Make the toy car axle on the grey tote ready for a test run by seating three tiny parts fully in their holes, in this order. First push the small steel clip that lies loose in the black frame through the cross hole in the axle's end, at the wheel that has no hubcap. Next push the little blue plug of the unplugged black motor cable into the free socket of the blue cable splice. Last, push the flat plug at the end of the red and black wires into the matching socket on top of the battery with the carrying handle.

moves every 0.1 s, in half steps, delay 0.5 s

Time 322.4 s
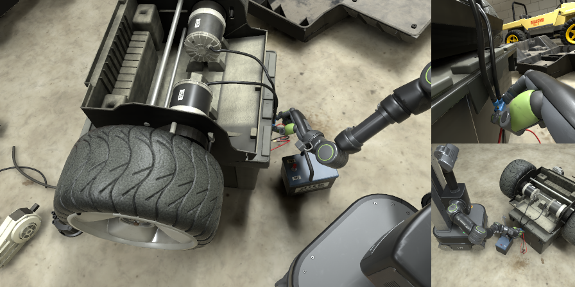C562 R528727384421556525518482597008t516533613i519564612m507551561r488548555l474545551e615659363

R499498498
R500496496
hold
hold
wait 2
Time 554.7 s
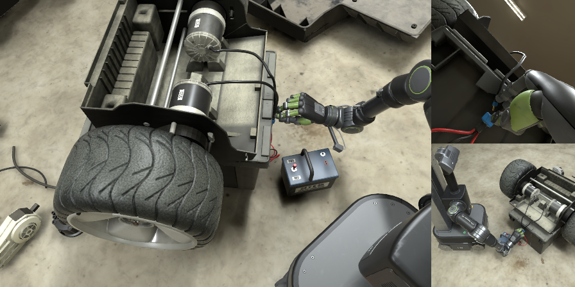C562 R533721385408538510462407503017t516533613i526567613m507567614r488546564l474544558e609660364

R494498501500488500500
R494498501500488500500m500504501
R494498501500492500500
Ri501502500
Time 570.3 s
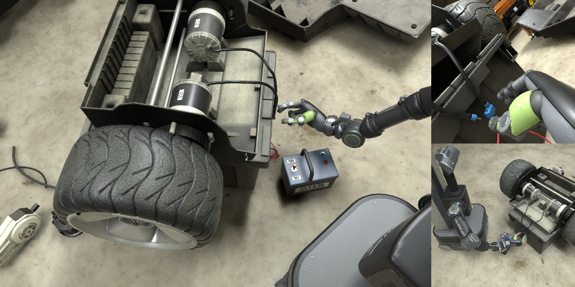C562 R535728391402499479479511597033t516525613i525574614m507575614r488546564l474544558e626667361

hold
hold
hold
hold
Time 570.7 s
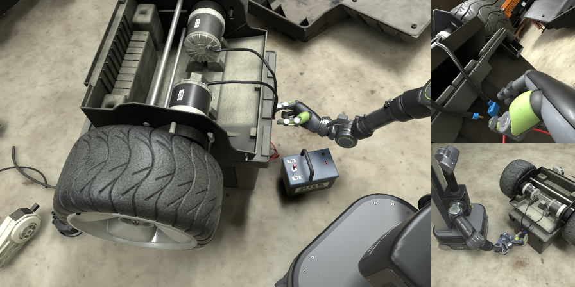C562 R532728391404489476475509596033t516525613i525574614m507575614r488546564l474544558e621670362

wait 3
R497498499
R496498500
R491498500
R490498498
R487498497
R487498497
R487498497
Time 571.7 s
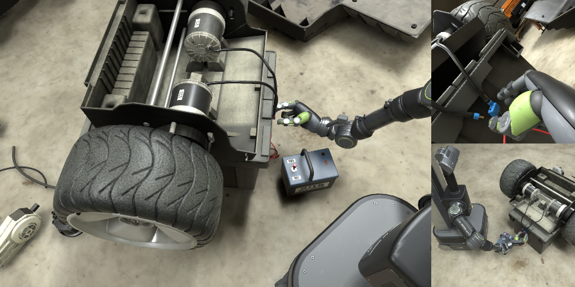C562 R531728391403489476475509596033t516525613i525574614m507575614r488546564l474544558e621671362

R489498496
R492498497
hold
hold
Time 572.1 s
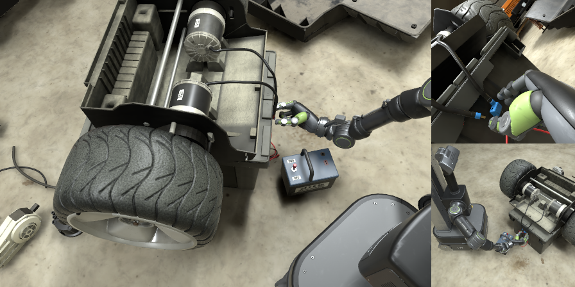C562 R529728391403489476475509596033t516525613i525574614m507575614r488546564l474544558e619671362

hold
hold
hold
hold
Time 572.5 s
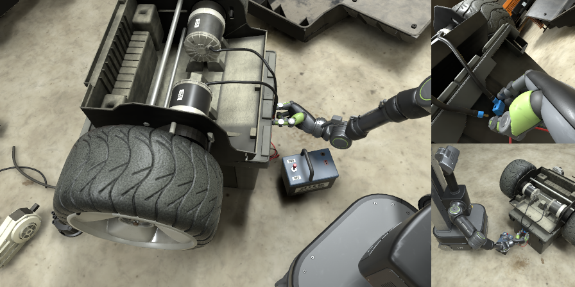C562 R527728390403489476475509596033t516525613i525574614m507575614r488546564l474544558e618671362

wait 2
R498500501t500504500i500494499m500496500
hold
R498500501t500504500i500494499m500496500
Rt500504500i501494499m500496500
Ri501495499m500496500
Rt500499500i501501500m500496500
Rm500495500
Rm500495500
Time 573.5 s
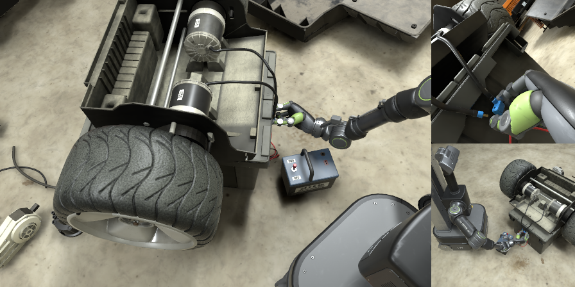C562 R527728391403489476475509596023t516529613i525565613m507572614r488546564l474544558e618671362

Rm500495500
Rm500495500
Rm500495500
Rm500495500
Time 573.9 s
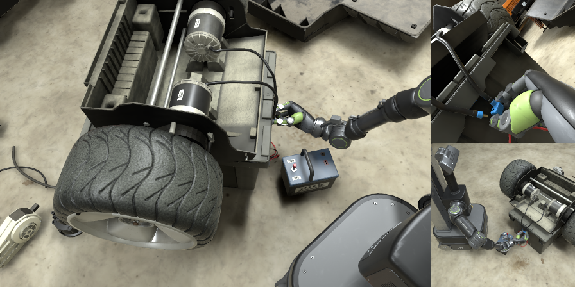C562 R527728391403489476475509596021t516527613i526562612m507567614r488546564l474544558e618671362

Rm500495500
Rt501503500i500498500m500499500
Rt501510498i499496499m499497498r500500499l500500499
Rt502517496i499493498m499495497r500500497l500500498
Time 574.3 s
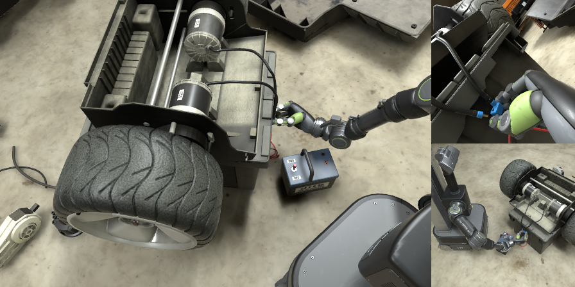C562 R527728391403489476475509596018t516527613i526562612m507561614r488546564l474544558e618671362

Rt502520494i499492498m499492496l501500498
Rt501516495m500494497l501500498
Rt501512496i499493498r500500498l501500498
Rr500500498
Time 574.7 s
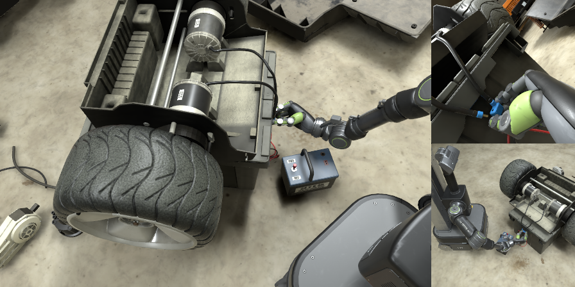C562 R527728391403489476475509596016t516527614i526561612m507559615r488546564l474544558e618671362

Ri499495499m499495498r500500498l500500498
Rt502514497r500500498l500500498
Rt503520494i498493498m499493497r500500498
Rt504523493i498490497m499491496r500500498l500500498
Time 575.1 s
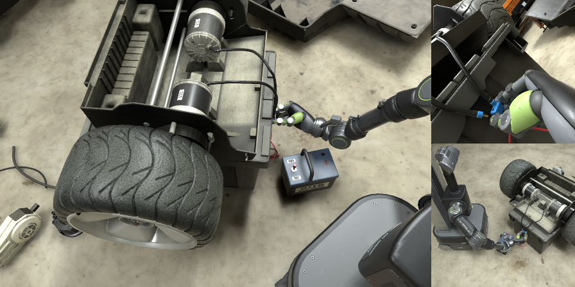C562 R527728391403489476475509596014t515529613i526560612m507559614r488546561l475544556e618671362

Rt504524492i498488496m499489495r500500498
hold
Rr500501498l500501499
hold
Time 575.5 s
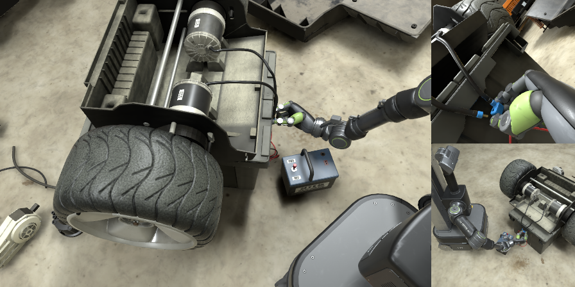C562 R527728391403489476475509596014t515529613i526560612m507559614r488546558l475544553e618671362

hold
hold
R501498497505504497500
R501498497508508494500
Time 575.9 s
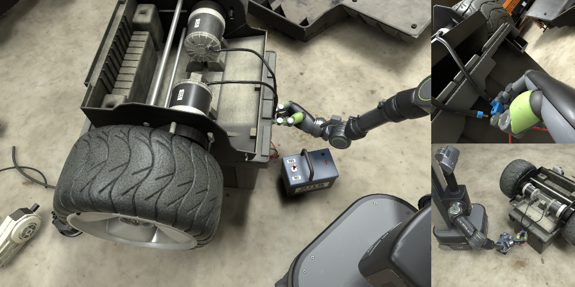C562 R527728391403489476475509596014t515529613i526560612m507558614r488547556l475545551e618671362

R503496496512512489500
R504496496513516487500
R504496494515516486500
R504496494517516485500
R504496494517516485500
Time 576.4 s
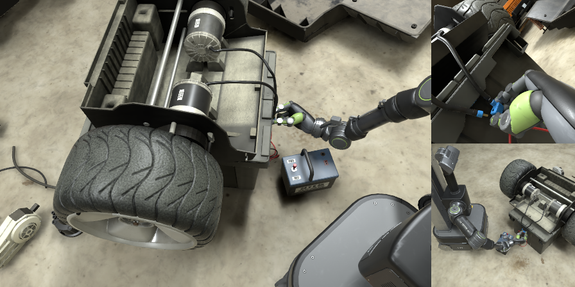C562 R527728390403492478478507597014t515529613i526560612m507558614r488547555l475545551e618671362

R504496494518518487500
R503494492518518487500
R503494492519516488500
R502492495517514489500
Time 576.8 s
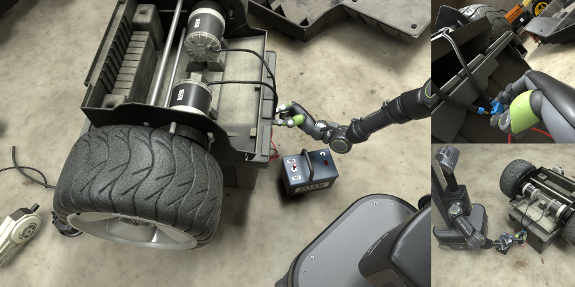C562 R528728390401503489489499599014t515529613i526560612m507558614r488547555l475545551e621669362

R502496495512510492500
R500496496507506496500
hold
hold
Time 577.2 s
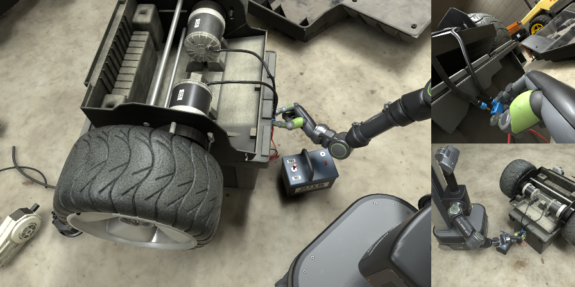C562 R529727389401513502500487599014t515529613i526560612m507558614r488547555l475545551e621669362

hold
hold
R500500500
hold
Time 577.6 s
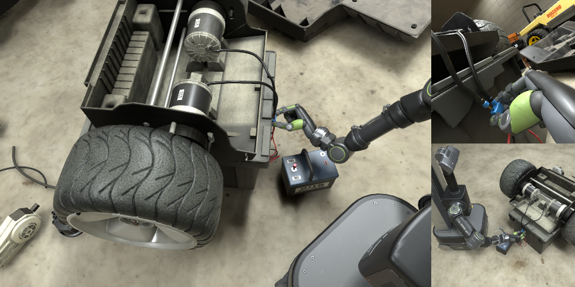C562 R529727388402516508505481598014t515529613i526560612m507558614r488547555l475545551e621669362

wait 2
R499496498501500497500
R501492497501500493500
R501490497503500492500
R501492497503500492500
hold
R500496500
hold
